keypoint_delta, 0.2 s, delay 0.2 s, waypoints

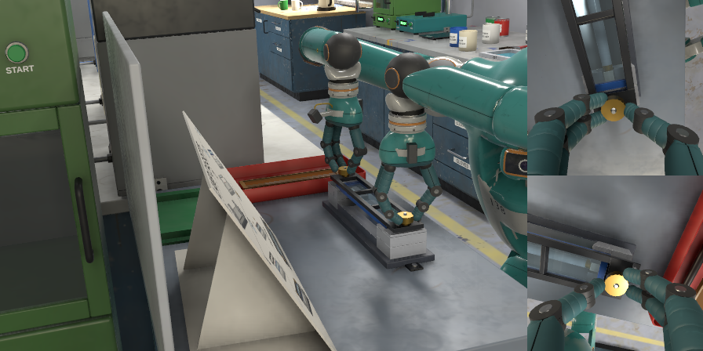R 143 421 1289, 0 100 -1, -56 1 83, 21, tips 0 -20 145, 12 17 147, -12 19 147. L 216 427 1028, 0 100 0, 100 0 2, 16, tips 0 17 145, 12 -16 146, -12 -16 146. Base. Camera 1334, -2 32 95, 100 6 0

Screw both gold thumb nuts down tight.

R501498500520501523478500480t500499499i500502500m500502499 L499499500487500501514500501t500476488i500522489m500518493 B500500500
